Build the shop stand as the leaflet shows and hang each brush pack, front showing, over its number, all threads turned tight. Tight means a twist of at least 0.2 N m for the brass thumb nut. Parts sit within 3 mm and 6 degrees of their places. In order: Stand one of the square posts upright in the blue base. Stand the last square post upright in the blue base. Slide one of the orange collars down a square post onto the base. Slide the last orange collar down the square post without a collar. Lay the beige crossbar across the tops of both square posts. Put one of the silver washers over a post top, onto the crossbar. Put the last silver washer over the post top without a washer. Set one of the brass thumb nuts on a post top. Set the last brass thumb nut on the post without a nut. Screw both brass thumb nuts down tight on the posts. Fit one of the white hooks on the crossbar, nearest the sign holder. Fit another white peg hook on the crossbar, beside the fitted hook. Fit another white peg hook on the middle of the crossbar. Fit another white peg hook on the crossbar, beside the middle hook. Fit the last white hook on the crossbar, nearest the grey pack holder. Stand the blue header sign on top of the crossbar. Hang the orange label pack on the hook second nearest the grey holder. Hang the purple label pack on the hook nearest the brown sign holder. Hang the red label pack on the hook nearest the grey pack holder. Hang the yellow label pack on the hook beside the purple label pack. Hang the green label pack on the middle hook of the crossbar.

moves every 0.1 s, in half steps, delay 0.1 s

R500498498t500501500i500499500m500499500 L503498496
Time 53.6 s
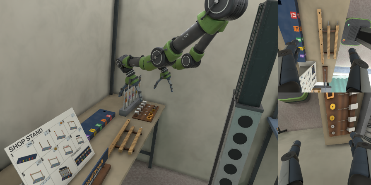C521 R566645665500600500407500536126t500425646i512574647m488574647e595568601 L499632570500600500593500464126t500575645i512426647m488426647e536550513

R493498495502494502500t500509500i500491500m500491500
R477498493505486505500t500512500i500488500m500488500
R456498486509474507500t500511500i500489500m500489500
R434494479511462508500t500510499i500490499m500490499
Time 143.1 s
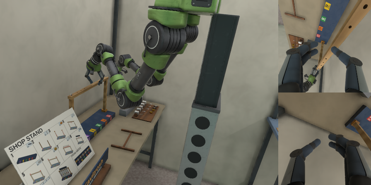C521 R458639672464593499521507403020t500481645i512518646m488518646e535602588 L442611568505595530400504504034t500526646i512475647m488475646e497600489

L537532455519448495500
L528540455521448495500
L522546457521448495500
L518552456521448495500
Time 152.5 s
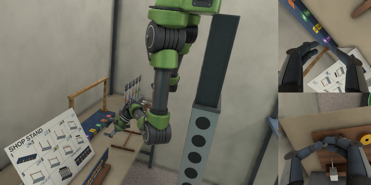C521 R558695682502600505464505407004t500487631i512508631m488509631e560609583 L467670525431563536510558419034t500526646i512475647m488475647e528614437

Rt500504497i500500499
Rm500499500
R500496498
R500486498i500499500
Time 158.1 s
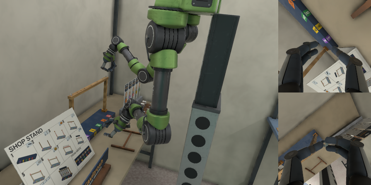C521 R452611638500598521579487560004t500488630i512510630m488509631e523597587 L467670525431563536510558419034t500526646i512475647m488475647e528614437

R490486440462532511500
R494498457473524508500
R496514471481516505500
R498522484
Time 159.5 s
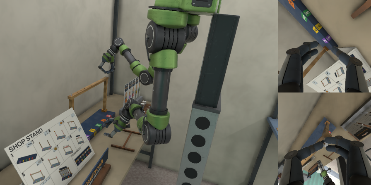C521 R450613627492600496590509543004t500488630i512510630m488509631e527600586 L467670525431563536510558419034t500526646i512475647m488475647e528614437

R503506496489500523500
R503506496489500523500
R503506496491500523500
R503504496491500519500
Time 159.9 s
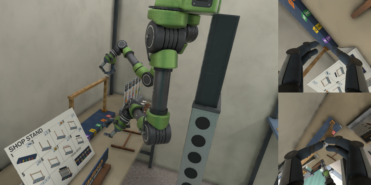C521 R450614626479597490588523542004t500488630i512510630m488509631e532602585 L467670525431563536510558419034t500526646i512475647m488475647e528614437

R502502498494500513500
hold
hold
hold
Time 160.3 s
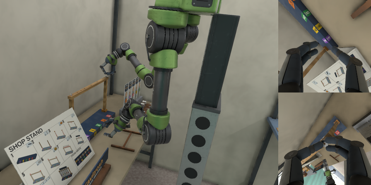C521 R450614626471594486585533541004t500488630i512510630m488509631e535603584 L467670525431563536510558419034t500526646i512475647m488475646e528614437

R502506498
R502512500
R502514498
R503510496
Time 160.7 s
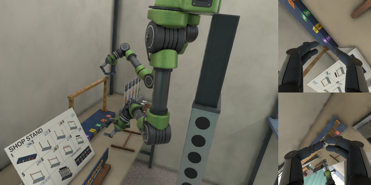C521 R450616626471594485585533541004t500488630i512510630m488509631e535604584 L467670525431563536511558419034t500526646i512475647m488475647e528614437

R503508492
R501506492
R501508494
R500510498
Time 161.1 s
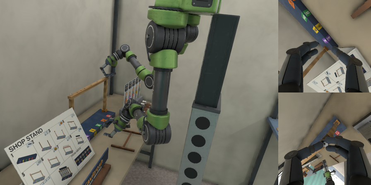C521 R450617626471594485585533541004t500488630i512510630m488509631e536604583 L467670525431563536510558419034t500526646i512475647m488475647e528614437

hold
R502504498
R502500498
hold
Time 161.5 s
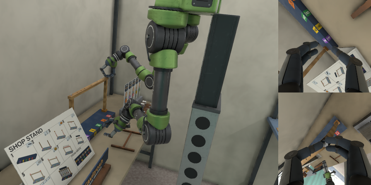C521 R450619626471594485585533541004t500488630i512510630m488509631e536604582 L467670525431563536510558419034t500526646i512475647m488475647e528614437

hold
Rt500503498m500499500
R500500498500502500500t500501500i500499500m500499500
R500498498t500498500i500502500m500502500
Rt500497500i500503500m500503500
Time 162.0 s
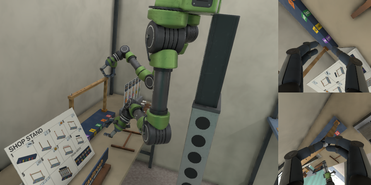C521 R450619626470594486585533541004t500488630i512509630m488510631e536604582 L467670525431563536510558419034t500526646i512475647m488475647e528614437

R502494498t500496500i500505500m500505500
R502490498t500494500i500508500m500507500
R502474498i500508501m500507500
R502460498i500505500m500504500
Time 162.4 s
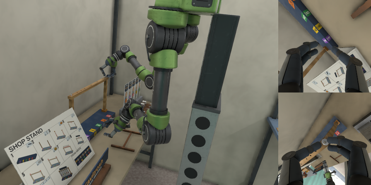C521 R450618626470594486585533540015t500483630i512515630m488515631e536604582 L467670525431563536510558419034t500526646i512475647m488475647e528614437

R512456502502500498500i500502500
R525466506503502496500
R546490514503506494500
R565512523503512490500
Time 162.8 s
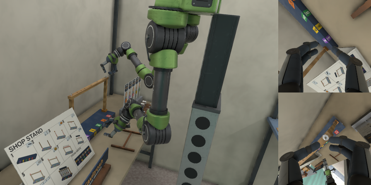C521 R452612627472595487586531540020t500481630i512518630m488518631e535604584 L467670525431563536510558419034t500526646i512475647m488475646e528614437

R589536530504516486500
R604550539504520484500
R609548543504524486500
R608536549506526489500
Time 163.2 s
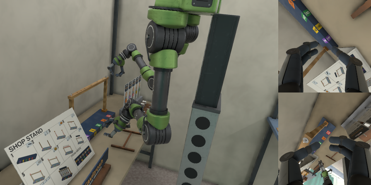C521 R467618633477597491592524532020t500481630i512518630m488518631e541606582 L467670525431563536510558419034t500526646i512475647m488475646e528614437

R611512558507530493500
R614494564506532497500
R618488569506534499500
R618498569504534501500
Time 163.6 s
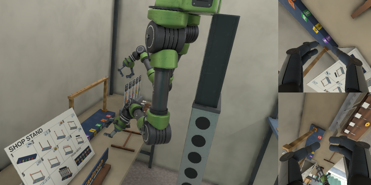C521 R486621643480598498597520516020t500481630i512518630m488518631e549609579 L467670525431563536510558419034t500526646i512475647m488475646e528614437

R618520565502532498500
R617546561499530496500
R614568554497526492500
R609584547495524491500
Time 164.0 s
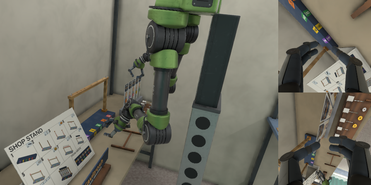C521 R506625655481598502598519497020t500481630i512518630m488518631e556610578 L467670525431563536510558419034t500526646i512475647m488475647e528614437

R605594541495520491500
R600602536495520491500
R597608532497518492500
R593612529497518492500
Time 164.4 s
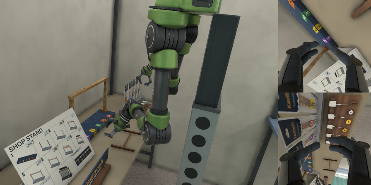C521 R524642663485599501598514485020t500481630i512518630m488518631e561611577 L467670525431563536510558419034t500526646i512475647m488475647e528614437

R591614527499518492500
R588616524499518492500
R588616524501518492500
R586614522501518490500
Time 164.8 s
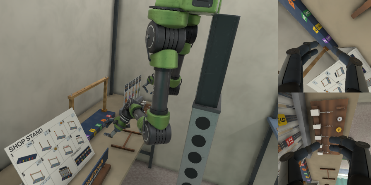C521 R540662668490599500596510474020t500481630i512518630m488518631e564611576 L467670525431563536510558419034t500526646i512475647m488475647e528614437

R578604519501516492500
R565592515501514492500
R543576508
R526560504503506496500
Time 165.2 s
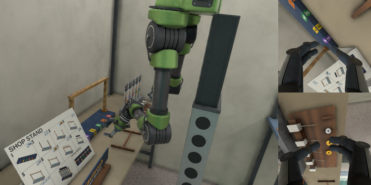C521 R552680671494600501594506465020t500481630i512518630m488518631e566610579 L467670525431563536510558419034t500526646i512475647m488475647e528614437

R512536500
R504516499
hold
hold
